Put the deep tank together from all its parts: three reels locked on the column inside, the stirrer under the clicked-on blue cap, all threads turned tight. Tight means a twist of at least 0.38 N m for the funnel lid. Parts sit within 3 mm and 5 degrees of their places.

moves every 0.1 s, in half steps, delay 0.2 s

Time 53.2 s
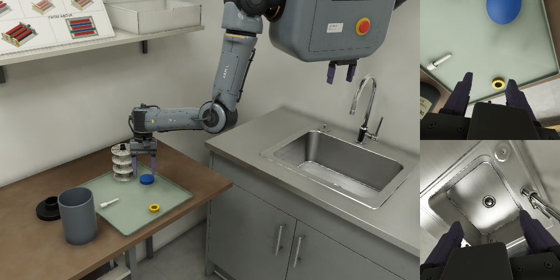C528 R644631640500600500593500536094e693507624 L444697541503598482599500515056e507615506

L536560434518460508500
L524538452513472507500
L512520477506486503500
L506508490501494502500
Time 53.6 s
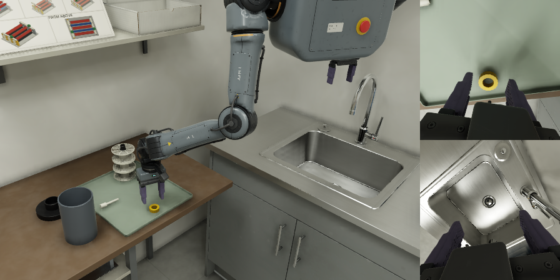C528 R644631640500600500593500536094e692507624 L453712525501600498588500547056e521614495

L501502497
L502500499500500500500
L501500502
hold
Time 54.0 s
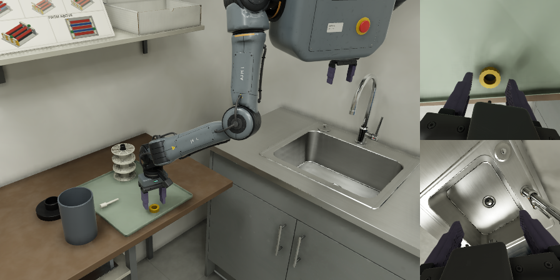C528 R644631640500600500593500536094e692507624 L454714523500600500586500552056e524613494

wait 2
L500512500
L500524500
L500524500
L499518498
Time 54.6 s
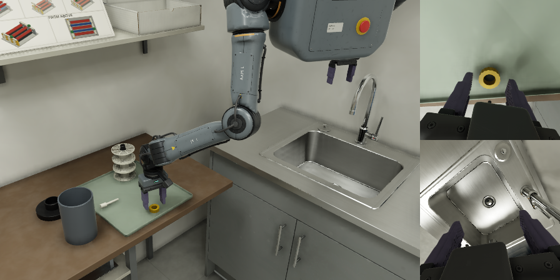C528 R644631640500600500593500536094e693507624 L454715523500600500586500551056e524613494

L499510498
hold
hold
L500500500500500500469
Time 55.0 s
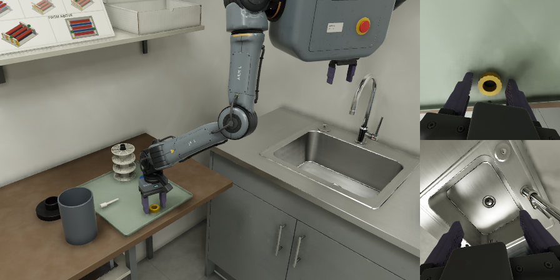C528 R644631640500600500593500536094e693507624 L454719523500600500586500551056e521613494

hold
hold
hold
hold
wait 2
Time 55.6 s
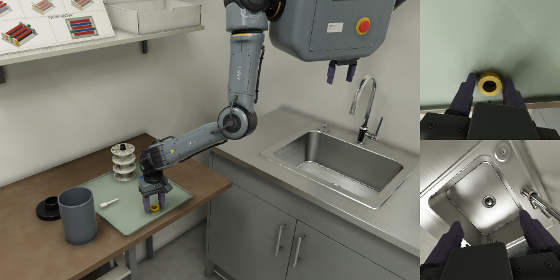C528 R644631640500600500593500536094e693507624 L454719523500600500586500551046e521614494

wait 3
L492474511500494500500
L482446526500484500500
L466428549500470500500
L455420567500460500500
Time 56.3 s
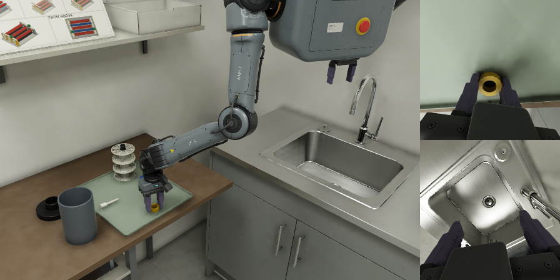C528 R644631640500600500593500536094e693507624 L454717524500600500585500553036e522614495

L447416578500456500500
L447418578499456498500
L445420577499456498500
L444422580500454500500
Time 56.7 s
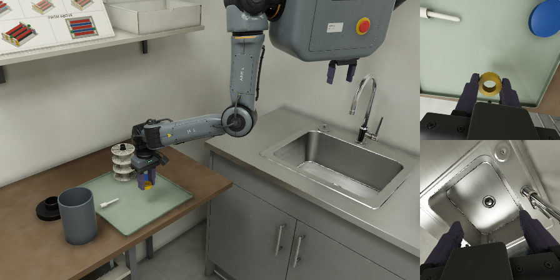C528 R644631640500600500593500536094e692507624 L445699537500600500567500574036e523616507

L441426583500454500500
L439434587500454500500
L436448591500452500500
L438464590500452500500
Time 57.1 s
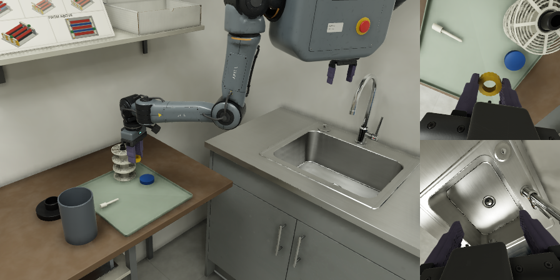C528 R644631640500600500593500536094e693507624 L432682555500600500538500593036e514617521

L451488571501464502500
L466508549501476502500
L483516523500488500500
L492510511500496500500
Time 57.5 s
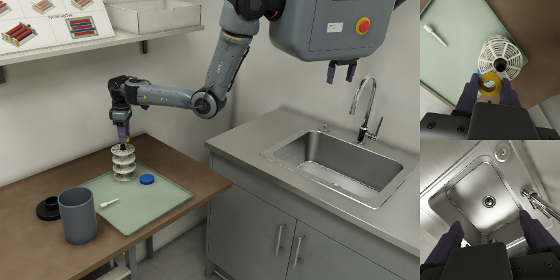C528 R644631640500600500593500536094e693507624 L419674574500600500505500600036e499613531

hold
hold
hold
L500512500
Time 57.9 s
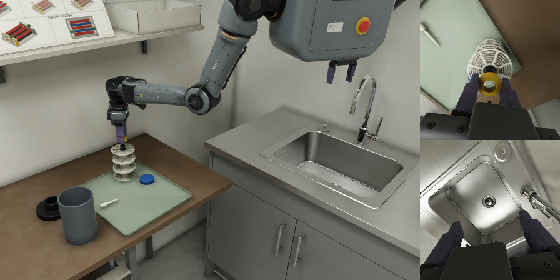C528 R644631640500600500593500536094e693507624 L417676577500600500499500600036e496611534

L499526498
L499528498
L500524500
L498524501
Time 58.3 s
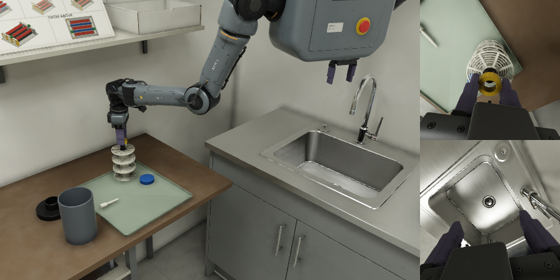C528 R644631640500600500593500536094e693507624 L417680577501600500499500600036e495611534

L500522500
L502520499
L505520497
L507520496
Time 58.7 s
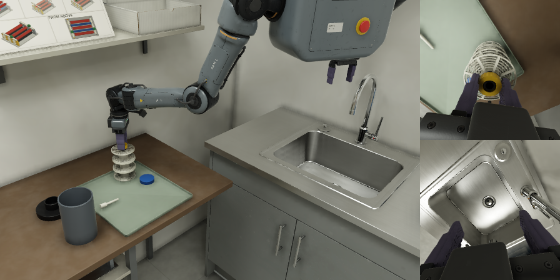C528 R644631640500600500593500536094e693507624 L417685577501600500499500600036e494611534

L511526496500500500500
hold
hold
L507500496
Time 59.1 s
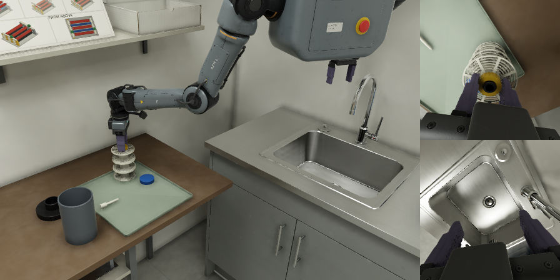C528 R644631640500600500593500536094e692507624 L417686577500600500499500600036e494611534

L500474491500494500500
L488448466500474500500
L477434435500454500500
L478432409499442498500
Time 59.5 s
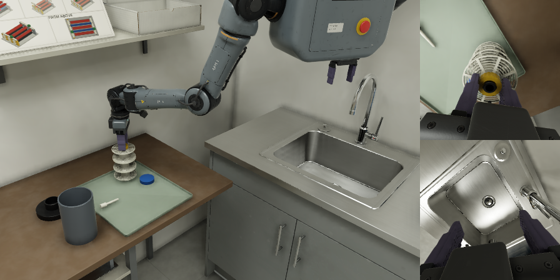C528 R644631640500600500593500536094e692507624 L417683575500600500494500600036e495612533

L479428402500438500500
L476428401500436500500
L477432398499436498500
L476434396497436499500
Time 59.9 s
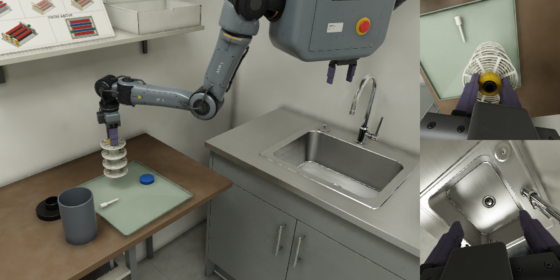C528 R644631640500600500593500536094e693507624 L412668555500600501452499588036e499613528

L475434395498436501500
L475438395500436500500
L474442393500436500500
L475448390500436500500
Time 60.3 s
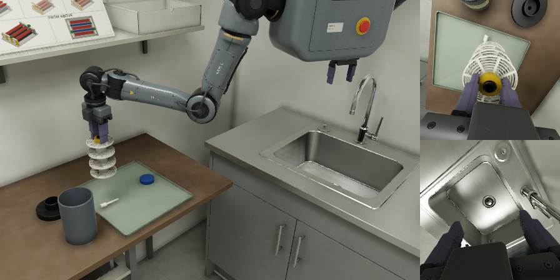C528 R644631640500600500593500536094e693507624 L407653532500600500416500554036e496613521

L476456387499436498500
L474468384497434499500
L473480387498436501500
L479498411500452500500
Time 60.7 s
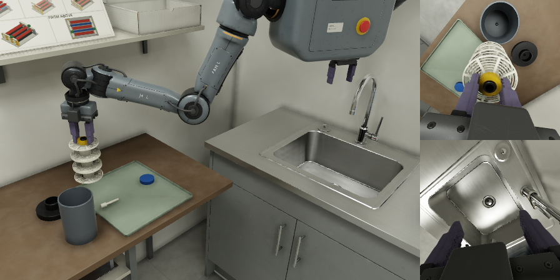C528 R644631640500600500593500536094e693507624 L402643508500600501400500507036e489610512

L486510439500470500500
L493512467498484501500
L497508486498494501500
hold
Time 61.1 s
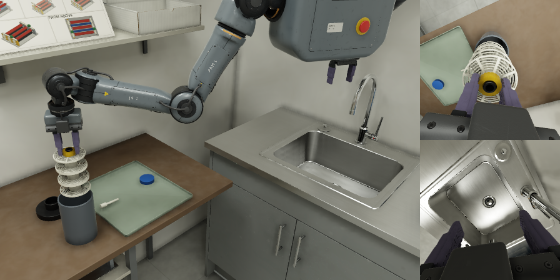C528 R644631640500600500593500536094e693507624 L398643490500600501403500475036e483606505

L498500501500500500500
hold
hold
L500512500
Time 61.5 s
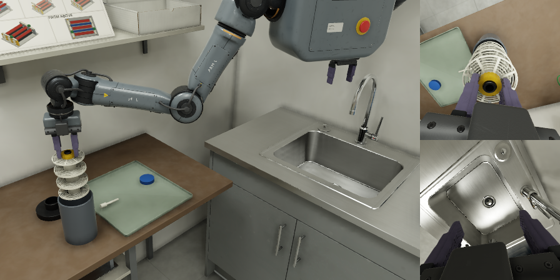C528 R644631640500600500593500536094e693507624 L397644489500600500404500473036e483606505

L501528502
L503534501
L500536500
L498552501
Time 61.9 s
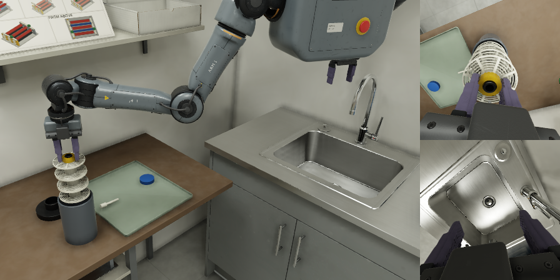C528 R644631640500600500593500536094e692507624 L397648490500600500404500473036e483606506

L501572502
L501586502
L499590498
L499588498
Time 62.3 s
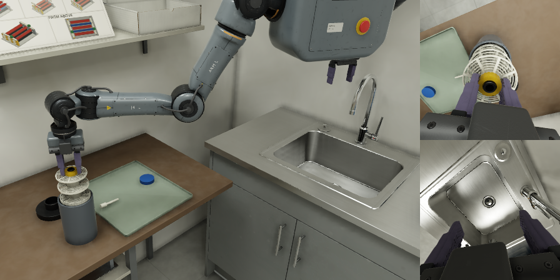C528 R644631640500600500593500536094e692507624 L398661490500600500404500473036e484607510

L500580500e491496512
L498558501e493496504
L499536498
L497522499
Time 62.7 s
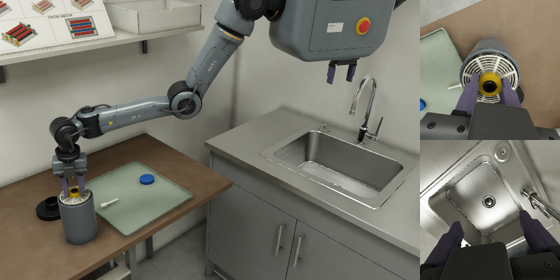C528 R644631640500600500593500536094e693507624 L398680490500600500404500473036e481606514

L500520500500500500519
L500512500
hold
hold
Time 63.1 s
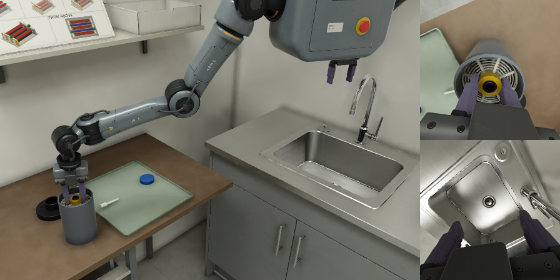C528 R644631640500600500593500536094e693507624 L397686490500600500404500473036e480605514

hold
hold
hold
hold
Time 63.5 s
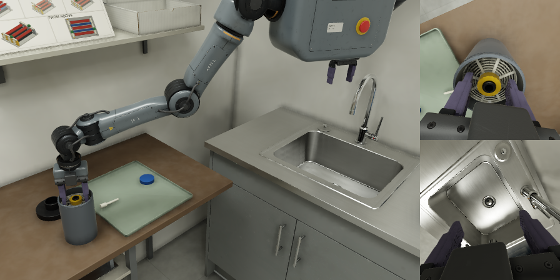C528 R644631640500600500593500536094e693507624 L397686490500600500404500473055e480605514

hold
L503500501 B500501500
L505500502 B500503500
L508500502 B500504500
L509500504 B500506500
L513502507 B500507500
L515500506 B500508500
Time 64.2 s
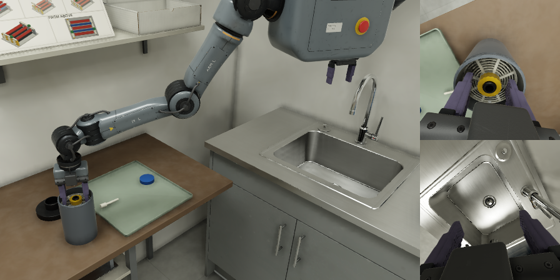C528 R643631640500600500593500536094e692507624 L397686490500600500404500473055e480606514

L516498505 B500509500
L520500507 B500510500
L520500507 B500511500
L524502510 B501512500
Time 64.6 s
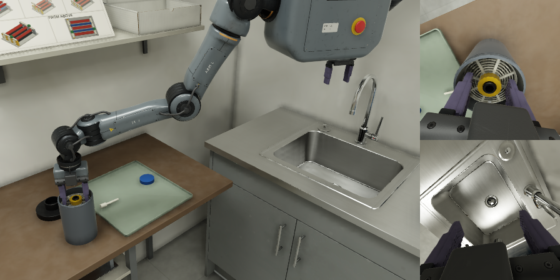C528 R640631638500600500593500536094e688507622 L398686490500600500404500473055e481608514

L524500510 B501513500
L525500511 B500513500
L525500509 B500514500
L530502508 B500515500
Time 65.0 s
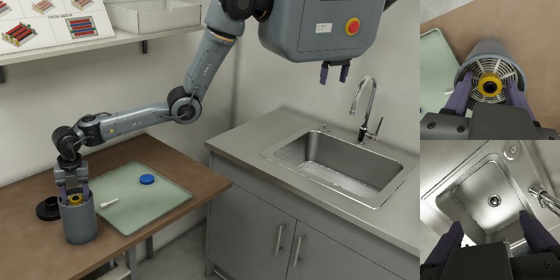C528 R635631637500600500593500536094e683507621 L398686490500600500404500473055e481611514

L529500511 B500516500
L529500511 B500516499
L529500511 B501516499
L530500513 B501516500
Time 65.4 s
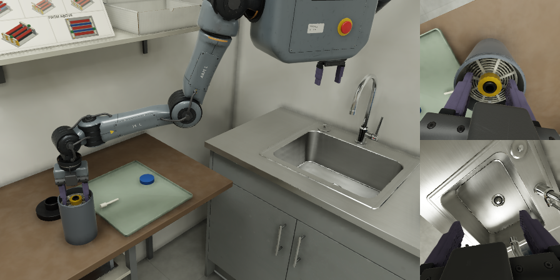C528 R629631634500600500593500536094e677507618 L398686490500600500404500473055e482613513

L532500512 B500517500
L531500510 B500517500
L531500510 B500516500
L530502513 B500516500
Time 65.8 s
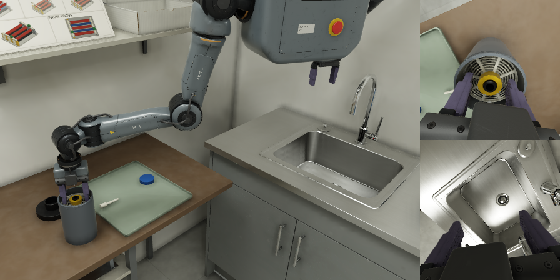C528 R622631632500600500593500536094e670507616 L398686490500600500404500473055e482615512

L531502510 B501516500
L526500510 B501515500
L527500512 B500514500
L528500509 B500514500
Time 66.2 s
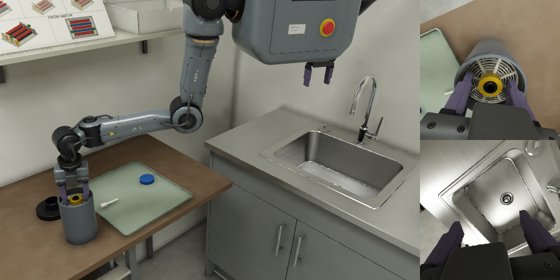C528 R615631629500600500593500536094e664507613 L398686490500600500404500473055e483617511

L525500507 B500513500
L521500509 B500513500
L523502508 B500512500
L520500507 B500510500
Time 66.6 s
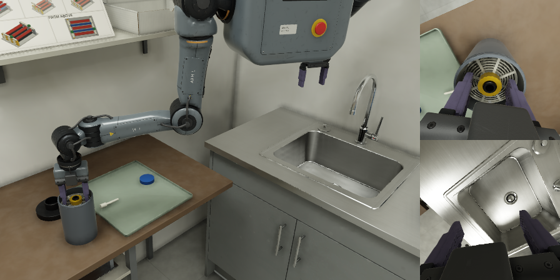C528 R609631627500600500593500536094e658507611 L397686490500600500404500473055e483617509

L518500508 B501509500
L516500507 B501508500
L512500505 B500507500
L511500503 B500506500
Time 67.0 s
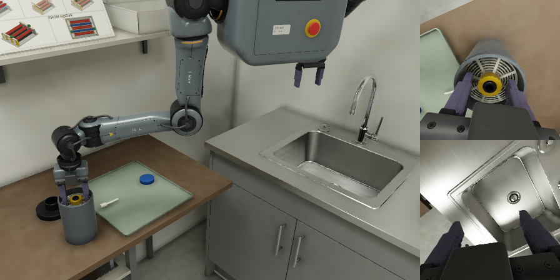C528 R605631625500600500593500536094e653507609 L398686490500600500404500473055e483617508

L510500501 B500505500
B500503500
L504502500
hold
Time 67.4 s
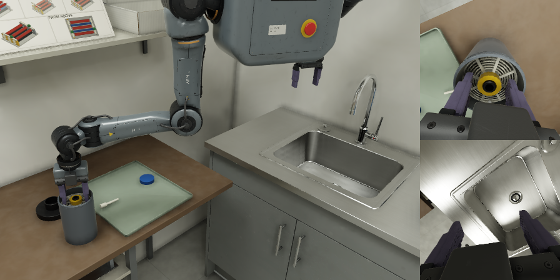C528 R602631625500600500593500536094e651507609 L397686490500600500404500473055e483617508

hold
hold
L499474498
L496452500500500500517
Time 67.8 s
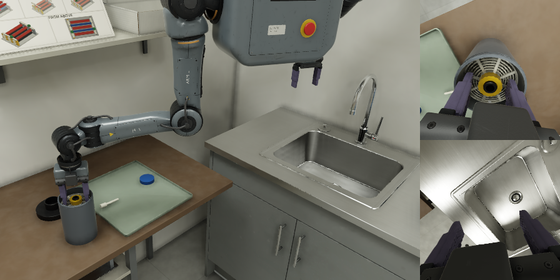C528 R602631625500600500593500536094e651507608 L398686490500600500404500473055e483617508

L484456512
L469470527
L443480550
L423490566
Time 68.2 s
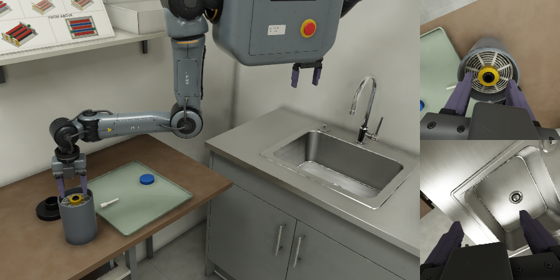C528 R602631624500600500593500536094e651507608 L396679491500600500404500473055e483617504

L417508572
L420528570
L428554564
L439576555
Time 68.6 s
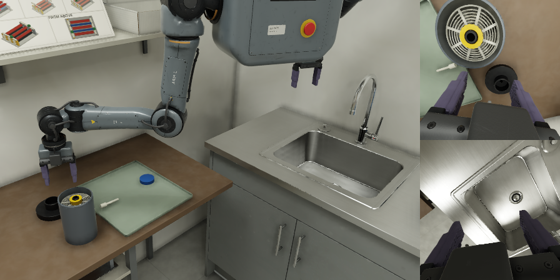C528 R602631625500600500593500536094e651507608 L381677504500600500404500473072e469616504

L453592543
L465598531
L477580520
L489556513
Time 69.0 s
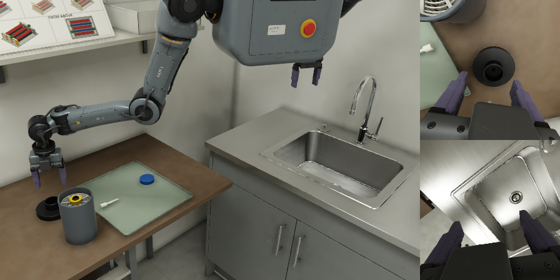C528 R602631625500600500593500536094e651507608 L367693516501600500404501473072e451611516

L497532506
L499516503
hold
hold
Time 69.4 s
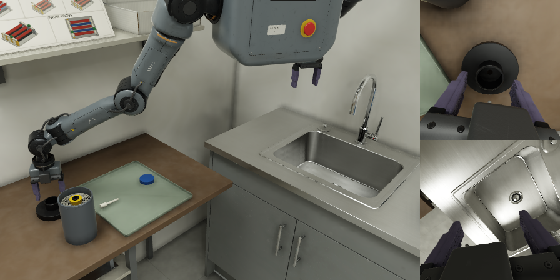C528 R602631624500600500593500536094e651507608 L364706519500600500404500473072e441606518

hold
hold
L500520500
L500538500
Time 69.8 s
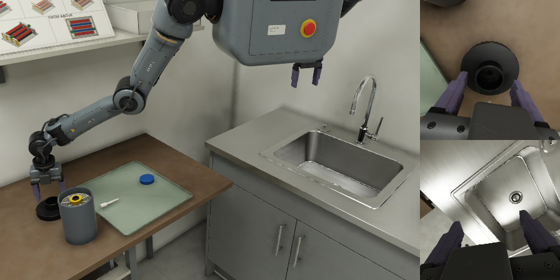C528 R602631625500600500593500536094e651507608 L364707519500600500404500473072e441606518

L500538500
L500530500
L500518500
hold
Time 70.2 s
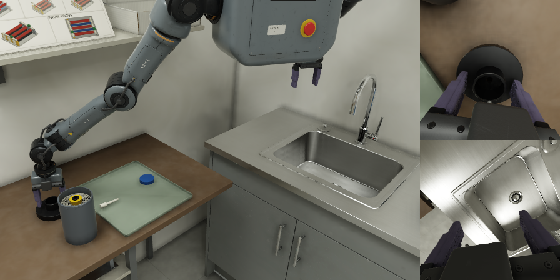C528 R602631624500600500593500536094e651507608 L364714519500600500404500473072e434602517

hold
L501500502500500500467
hold
hold
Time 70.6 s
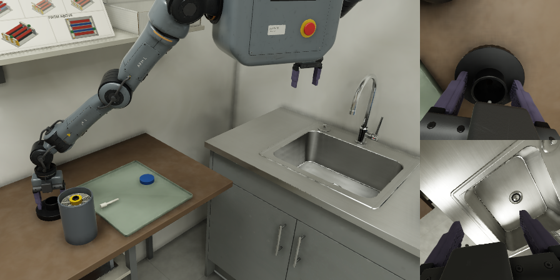C528 R602631625500600500593500536094e651507608 L364715519500600500404500473072e431600516

hold
hold
hold
hold
hold
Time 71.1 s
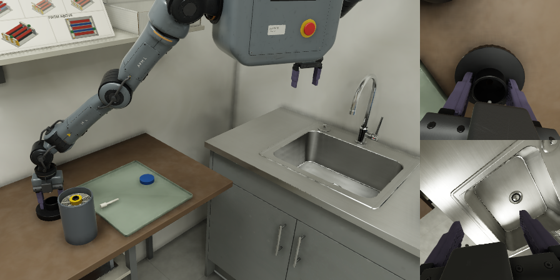C528 R602631625500600500593500536094e651507608 L364715519500600500404500473051e431600516

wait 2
L500474500500498500500
L503446496500494500500
L509422492499488498500
L513394486497480499500
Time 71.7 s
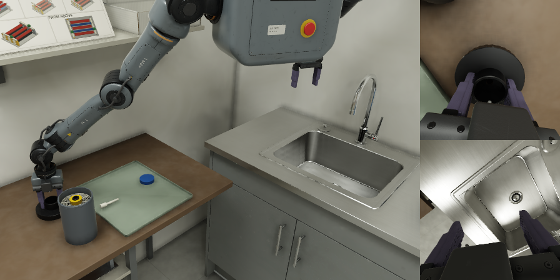C528 R602631624500600500593500536094e651507608 L364713519500600500404500473050e434602517

L520378482500468500500
L530380476500458500500
L537388468499446498500
L545398461501436497500
